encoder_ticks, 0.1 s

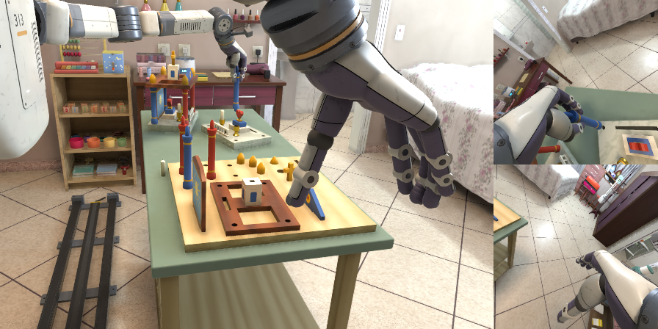R joints 5 110 -2 116 -89 51 -149, 484 -419 286, 0 0 -100, 100 0 0, 96, tips 15 -12 123, 21 106 124, 4 106 125, -13 107 122, -28 104 102. L joints 82 59 -74 41 62 -61 31, 644 686 192, -1 0 -100, -71 -71 1, 12, tips 15 -31 124, 24 -57 126, 6 -57 126, -10 -41 61, -22 -40 55. Torso joints 671. Base. Camera 294 -704 439, 26 89 -38, 96 -26 5
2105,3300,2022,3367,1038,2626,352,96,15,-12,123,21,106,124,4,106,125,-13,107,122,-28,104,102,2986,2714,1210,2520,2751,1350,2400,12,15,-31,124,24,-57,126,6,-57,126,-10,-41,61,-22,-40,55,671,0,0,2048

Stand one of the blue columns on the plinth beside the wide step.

2107,3299,2020,3367,1038,2626,351,96,15,-12,123,21,106,124,4,106,125,-13,107,122,-28,104,102,2944,2711,1213,2518,2749,1389,2417,0,15,-35,124,23,-54,124,6,-56,125,-10,-41,61,-22,-40,55,671,0,0,2048
